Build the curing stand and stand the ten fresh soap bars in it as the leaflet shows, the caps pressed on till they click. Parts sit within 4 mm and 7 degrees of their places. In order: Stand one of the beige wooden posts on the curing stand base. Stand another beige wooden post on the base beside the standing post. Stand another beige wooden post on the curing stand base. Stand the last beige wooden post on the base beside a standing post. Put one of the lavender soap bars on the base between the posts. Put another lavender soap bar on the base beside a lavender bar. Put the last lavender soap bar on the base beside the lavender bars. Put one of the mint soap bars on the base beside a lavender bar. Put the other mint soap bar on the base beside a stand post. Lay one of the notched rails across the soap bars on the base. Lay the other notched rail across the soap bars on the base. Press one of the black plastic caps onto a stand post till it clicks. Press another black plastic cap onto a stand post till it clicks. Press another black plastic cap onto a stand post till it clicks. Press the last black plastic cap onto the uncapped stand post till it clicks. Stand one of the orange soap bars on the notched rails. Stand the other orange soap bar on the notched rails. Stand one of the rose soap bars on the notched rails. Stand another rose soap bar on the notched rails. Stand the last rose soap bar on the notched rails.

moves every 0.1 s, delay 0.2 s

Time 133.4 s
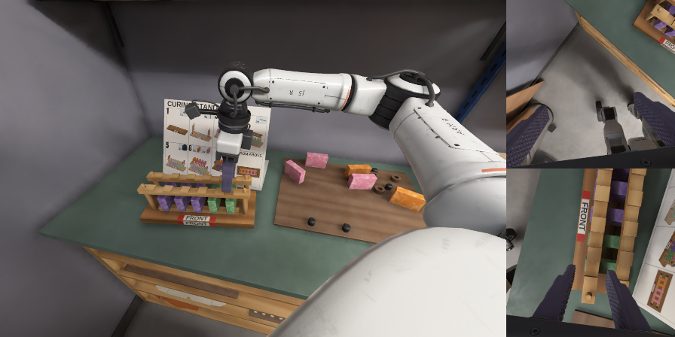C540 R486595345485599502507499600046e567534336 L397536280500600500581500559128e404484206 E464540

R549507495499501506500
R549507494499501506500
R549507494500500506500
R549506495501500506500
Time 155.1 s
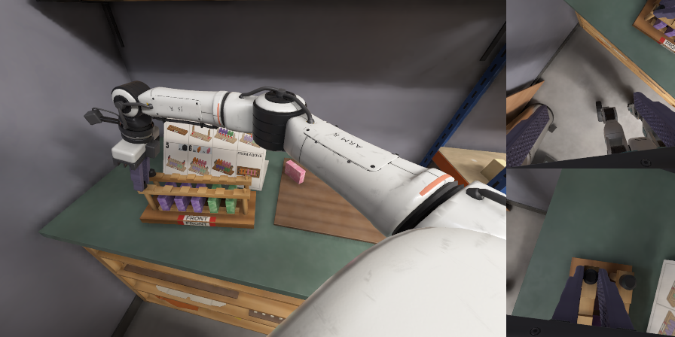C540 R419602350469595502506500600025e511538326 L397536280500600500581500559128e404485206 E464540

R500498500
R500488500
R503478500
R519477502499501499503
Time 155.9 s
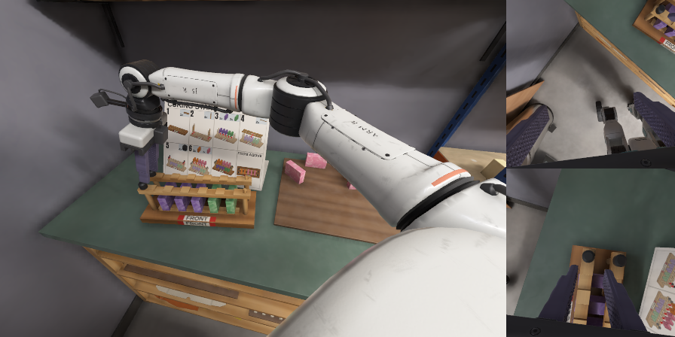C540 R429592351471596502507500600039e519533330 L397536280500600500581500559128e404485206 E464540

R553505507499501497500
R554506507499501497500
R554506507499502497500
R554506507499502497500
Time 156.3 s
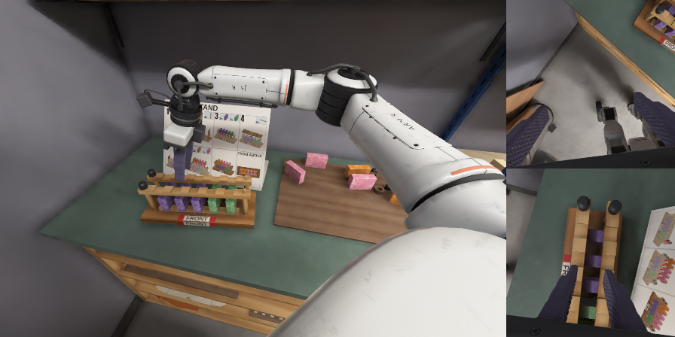C540 R453594354474596503509499600039e541532337 L397536280500600500581500559128e404485206 E464540

R554506506499501497500
R554506506499501497500
R553505507499501497500
R553505507499502497500
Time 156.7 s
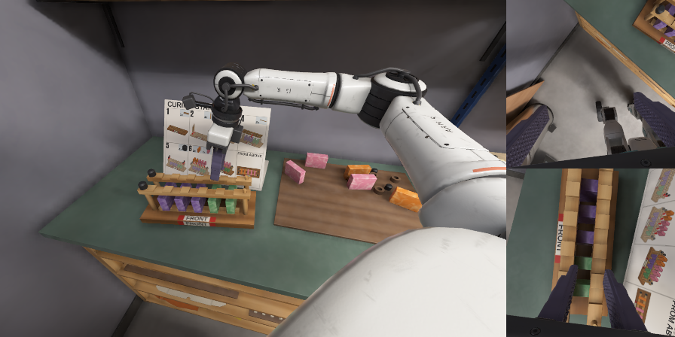C540 R477596357477597503512499599039e562534337 L397536280500600500581500559128e404485206 E464540

R553505507499502497500
R553505507499501497500
R553505507499501497500e535499483
R553505506499502497500
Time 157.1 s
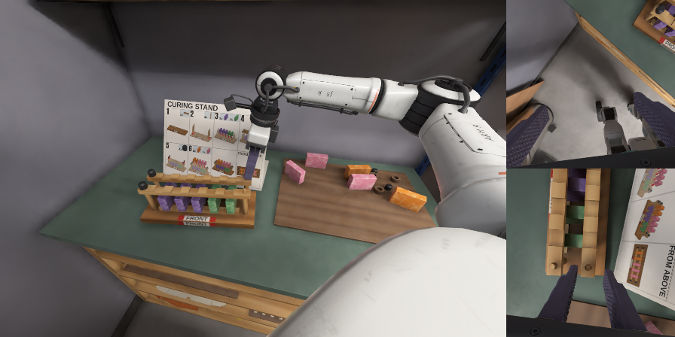C540 R500598361481598503514500599039e581536333 L397536280500600500581500559128e404485206 E464540

R553504506499502497500
R553505507499501497500
R553505507499501497500
R553505507500502497500
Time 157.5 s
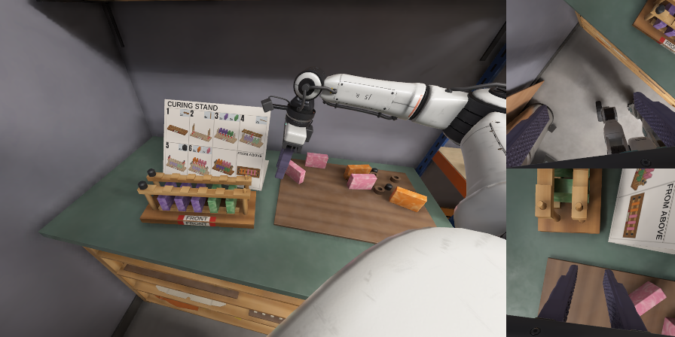C540 R524600364484599503516500599039e597537324 L397536280500600500581500559128e404485206 E464540

R553505507500502497500
R553505507499502497500
R553505507499502497500
R553504507500501497500
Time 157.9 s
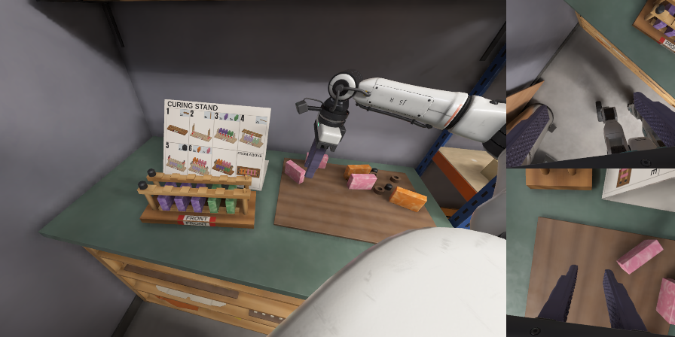C540 R548602367488599502519500598039e609539314 L397536280500600500581500559128e404485206 E464540

R553504507500501497500
R552505506499502497500
R552505507499502497500
R553505507500502497500
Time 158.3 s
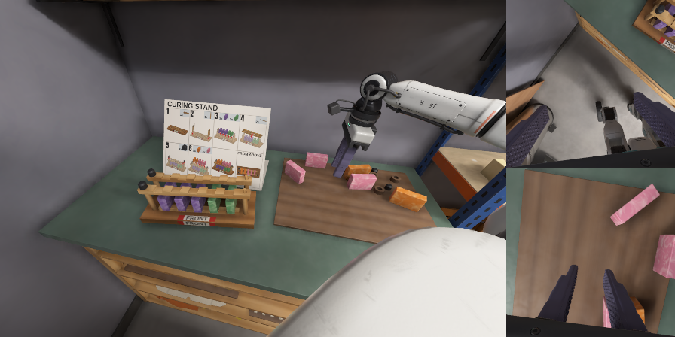C540 R571604370492600502521500598039e616540306 L397536280500600500581500559128e404485206 E464540

R553505506
R553504507500501498500
R553504507500502497500e501503497 Le499500500
R552505507500502497500
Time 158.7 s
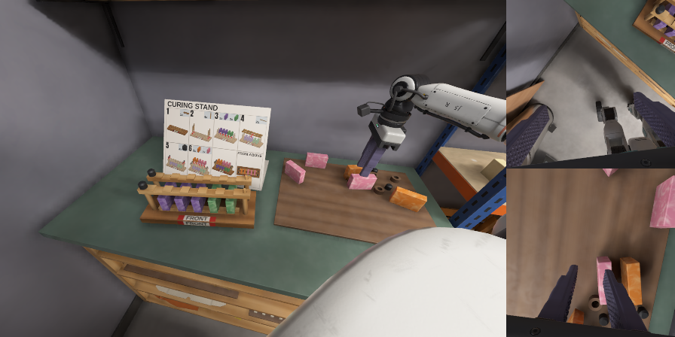C540 R595606373494600501523500597039e619540301 L397536280500600500581500559128e404485206 E464540

R551505507500502497500
R547507506499501497500
R538510505500501497500
R525513504
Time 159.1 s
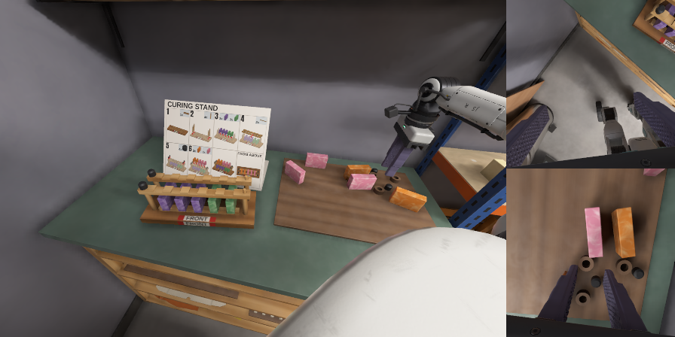C540 R618609376498600500526500597039e619541300 L397536280500600500581500559128e404485206 E464540

R513514503
R505509502500500499500
hold
hold
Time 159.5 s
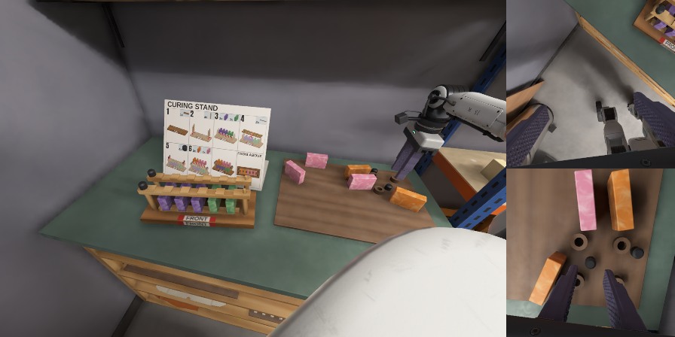C540 R628614378500600500527500596039e618541303 L397536280500600500581500559128e404485206 E464540

hold
R500506500
R499513499
R499520499
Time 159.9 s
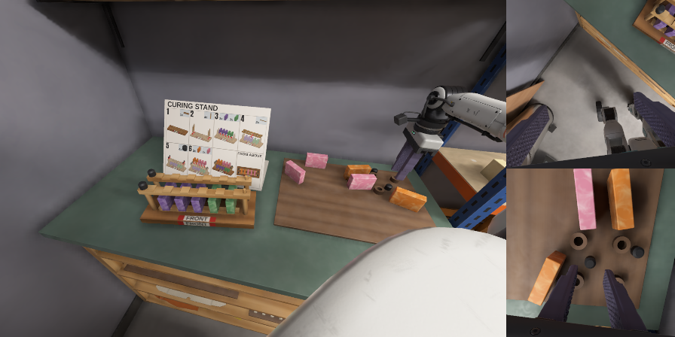C540 R628615378500600500527500596039e618541303 L397536280500600500581500559128e404485206 E464540

R500524500
R500526501
R499526501
R500519500
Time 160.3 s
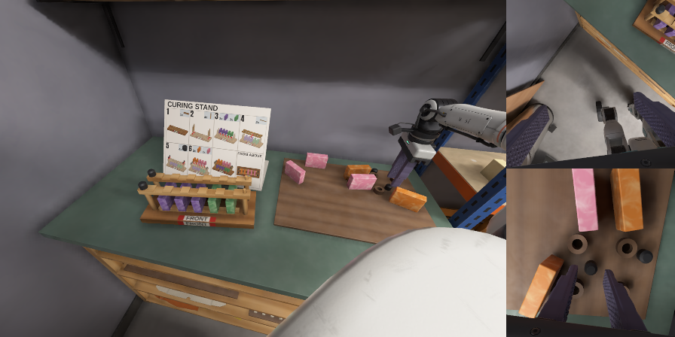C540 R627624377500600500527500596039e617541304 L397536280500600500581500559128e404485206 E464540

R500511500
R501505500
hold
hold
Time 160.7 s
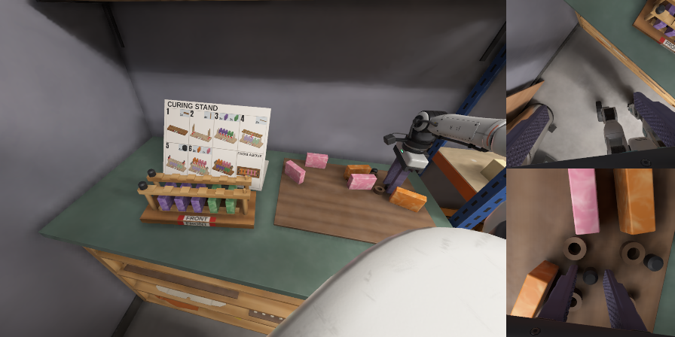C540 R627632377500600500527500596039e615541307 L397536280500600500581500559128e404485206 E464540

hold
R500500500500500500461
hold
hold
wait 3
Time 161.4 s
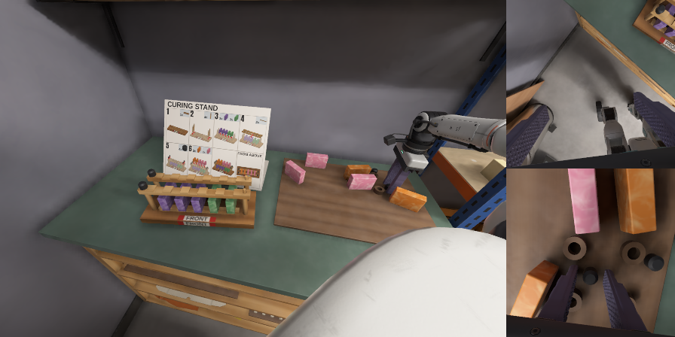C540 R628632377500600500527500596031e615542307 L397536280500600500581500559128e404485206 E464540

R499493500
R499482500
R493471499
R484463498500499500500
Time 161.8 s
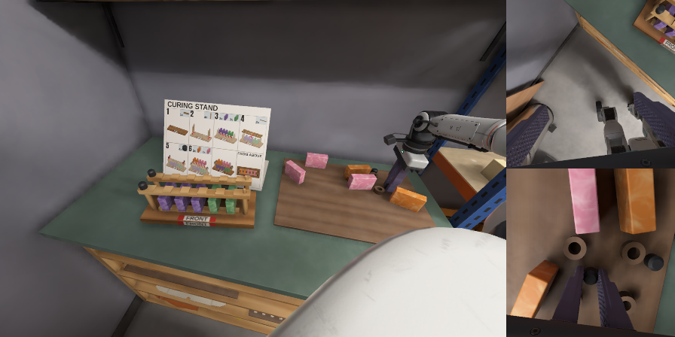C540 R627631377500600500527500596021e615541306 L397536280500600500581500559128e404485206 E464540

R474463496e506501489
R463469495499498500500e504502492
R455476494e501501497
R451483494499498500500e499499501
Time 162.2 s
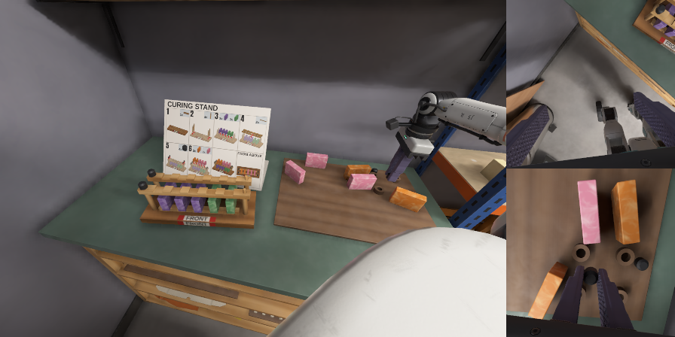C540 R621616377500600501526499597021e619540301 L397536280500600500581500559128e404485207 E464540

R449487494499497501500e497499504
R449489493499497501500e496500507
R449490493500498501500
R449490493500498501500
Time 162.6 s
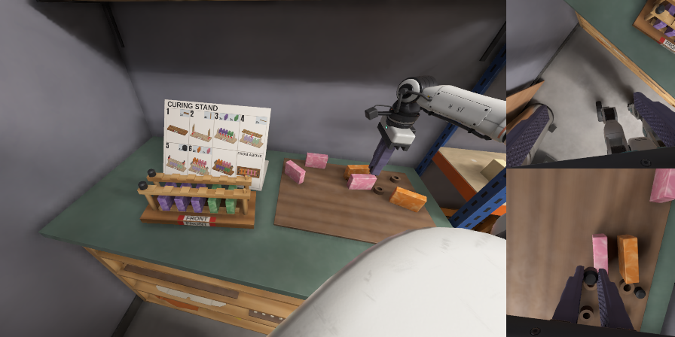C540 R600607374501600500522499597021e619541301 L397536280500600500581500559128e404485206 E464540

R449490494499498501500
R450491494499498500500
R449490494500497500500
R449490493500497501500
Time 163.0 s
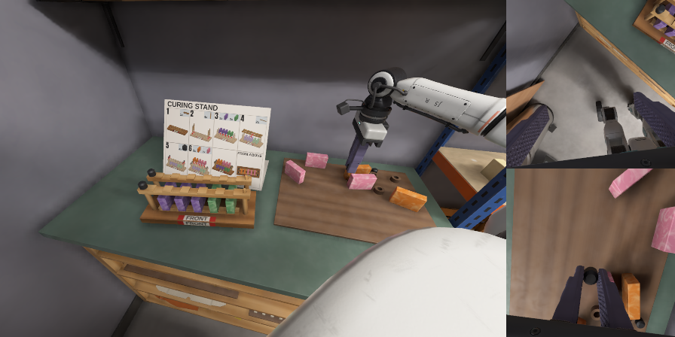C540 R577602371500600500519500598021e615540306 L397536280500600500581500559128e404485206 E464540

R450490493500498501500
R450490494500498501500e477494522
R449490494499497500500e473491523
R449490493
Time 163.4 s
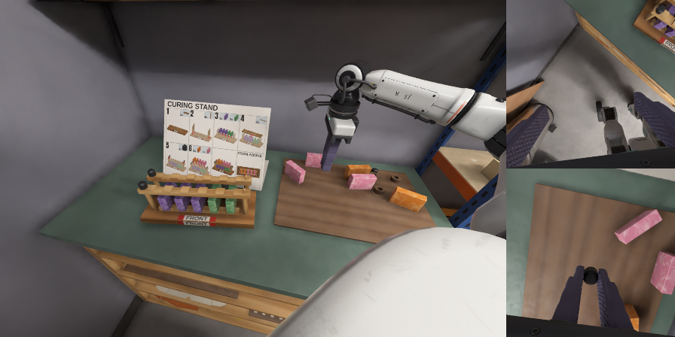C540 R555598368500600501516499599021e608539315 L397536280500600500581500559128e404485206 E464540

R450490494500498501500
R450490494500497501500
R449490493
R449490493500498500500
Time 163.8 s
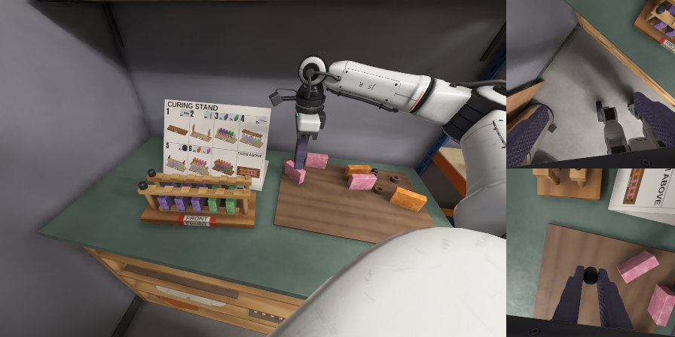C540 R532594365501600500512500599021e595536325 L397536280500600500581500559128e404485206 E464540

R450491494500497500500e461489515
R451491494501497501500e462489512
R458497495501498501500
R470508496
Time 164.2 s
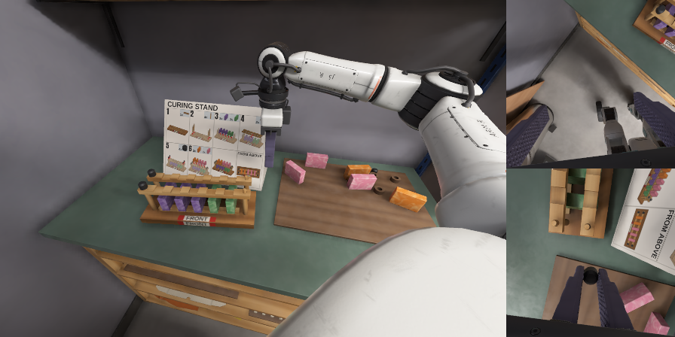C540 R510589362501600499508501600021e578532333 L397536280500600500581500559128e404485206 E464540

R483514498
R494515500
R499511500
R501505500
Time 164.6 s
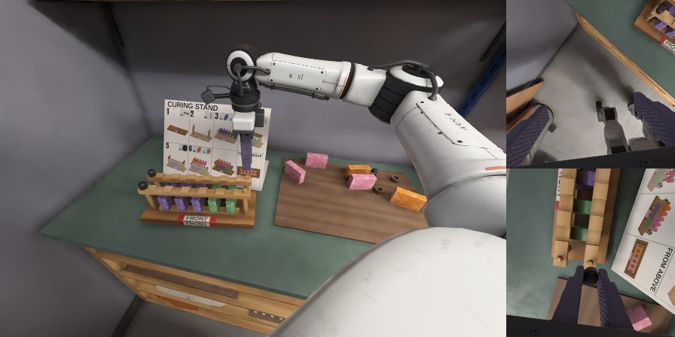C540 R496591360501600500507500600021e566531336 L397536280500600500581500559128e404485206 E464540

hold
R500500500
hold
R500504500
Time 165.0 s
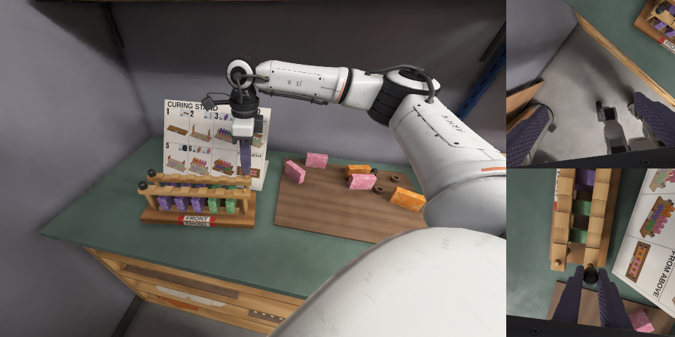C540 R496594360500600500507500600021e567533336 L397536280500600500581500559128e404485206 E464540

R500511499
R500515499
R500512499
R500509499
R500510500
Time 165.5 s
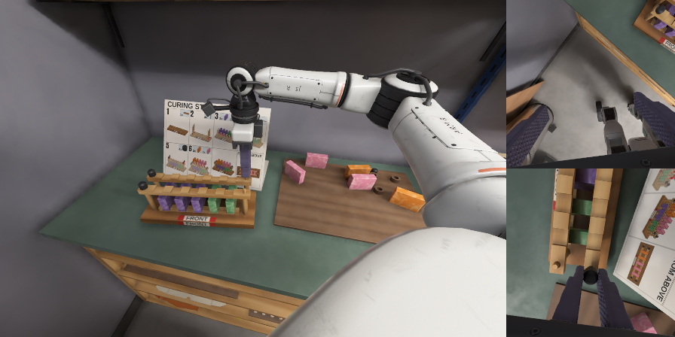C540 R495598360500600500506500600021e567534337 L397536280500600500581500559128e404485206 E464540

R500508500
hold
R500500500
hold
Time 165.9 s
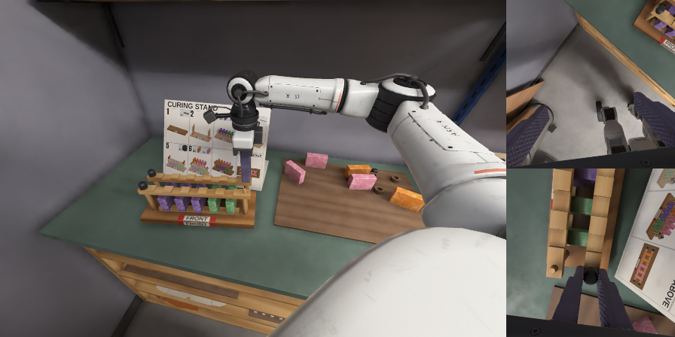C540 R495602359500600500507500600021e567536337 L397536280500600500581500559128e404485206 E464540

hold
R500506500
R500511500
R501514500499499500500
R502516500
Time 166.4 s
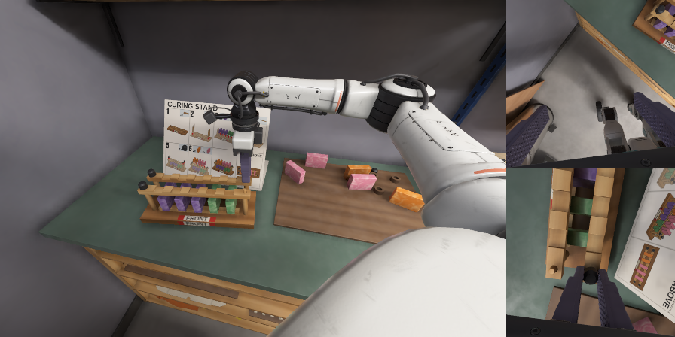C540 R495603360500600500506500600021e567536337 L397536280500600500581500559128e404485206 E464540

R502516500499500499500
R503514499
R503506499
R503497500
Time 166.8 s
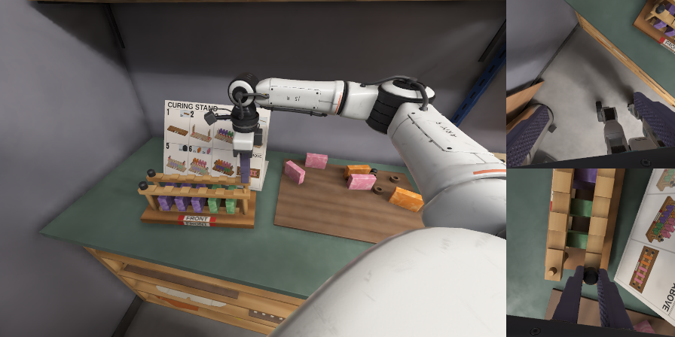C540 R495603360498600501506499600021e567537337 L397536280500600500581500559128e403485207 E464540

R502496500
hold
R500498499
hold
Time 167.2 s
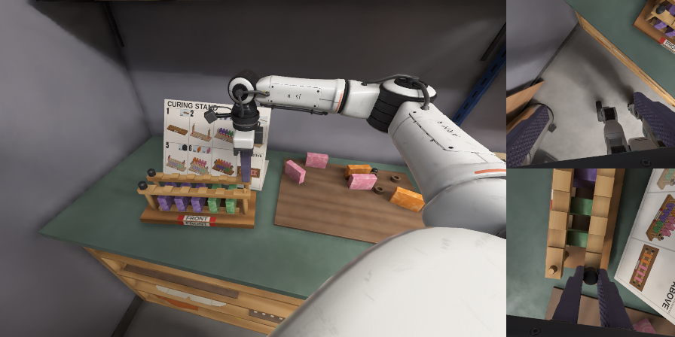C540 R495602359499600500506500600021e567536336 L397536280500600500581500559128e404485206 E464540

hold
hold
R500501500
R500503500500500500515
hold
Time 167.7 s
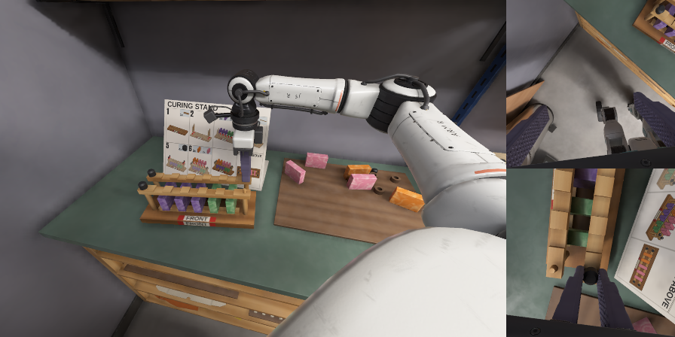C540 R495602359500600500506500600021e567536337 L397536280500600500581500559128e404485206 E464540

hold
hold
hold
hold
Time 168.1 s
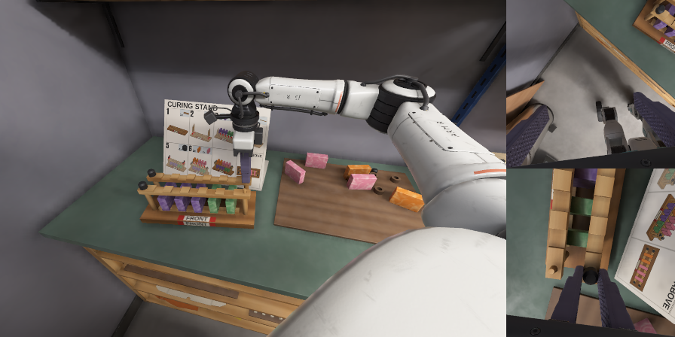C540 R495603359500600500506500600033e567536337 L397536280500600500581500559128e404485206 E464540

R500498500
R500489500
R503479501500499500510
R517478505500496498500
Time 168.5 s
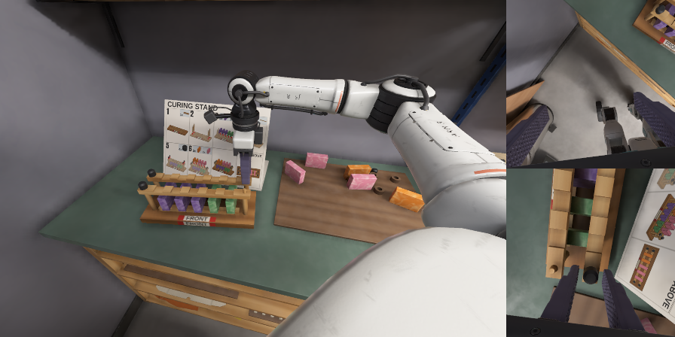C540 R495602359500600500506500600036e567536337 L397536280500600500581500559128e404485206 E464540

R532483509500493497500
R543494512500491497500
R548504514500490496500
R550509515500489496500
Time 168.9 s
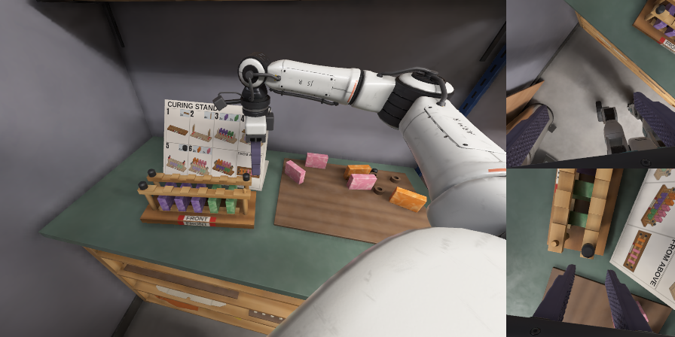C540 R505594362502600501498500600046e572534335 L397536280500600500581500559128e404485206 E464540

R550509515500489496500e529502488
R550509515500489496500e526501488
R550508515501489495500
R550508515501489495500
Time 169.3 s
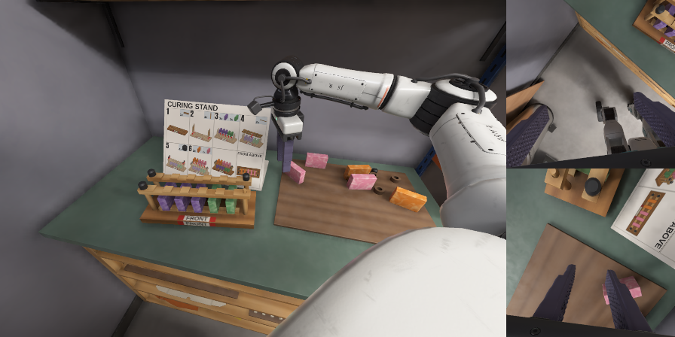C540 R527597369507600501481500598046e585535331 L397536280500600500581500559128e404485206 E464540

R549508515501489496500
R549509516502490496500
R550509515502490496500
R549508515502489496500
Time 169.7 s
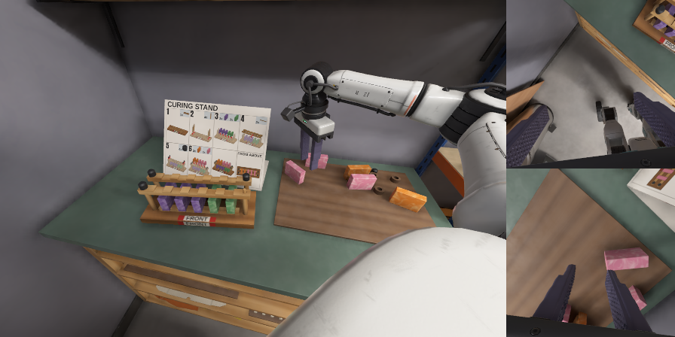C540 R549601376513599505465500594046e596537325 L397536280500600500581500559128e404485206 E464540

R549508516502489496500
R549508516502489496500
R549508516502489496500
R549508516502489497500
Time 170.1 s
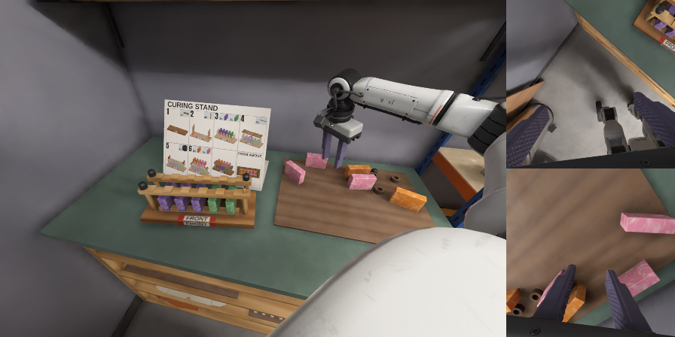C540 R571605383517598510450500587046e605539318 L397536280500600500581500559128e404485206 E464540

R549508516503489497500
R548507516503489497500
R549507516503489497500
R549508516503489497500
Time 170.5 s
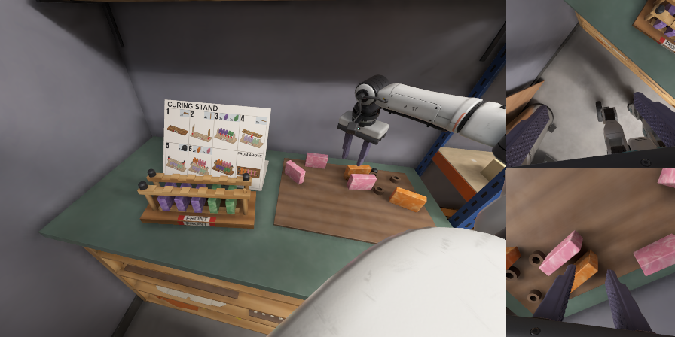C540 R593608390519597516436500577046e611540312 L397536280500600500581500559128e404485206 E464540

R547508515503489497500
R542507514503490497500
R536506512503492497500
R527504509503494498500
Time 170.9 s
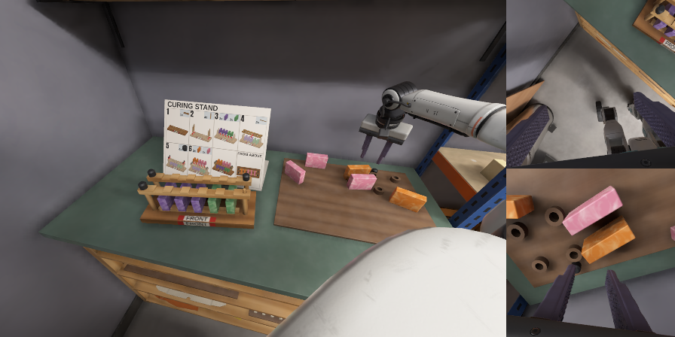C540 R615612397520595523424500565046e614540308 L397536280500600500581500559128e404485206 E464540

R519503507502496499500
R510502504501498499500
hold
hold
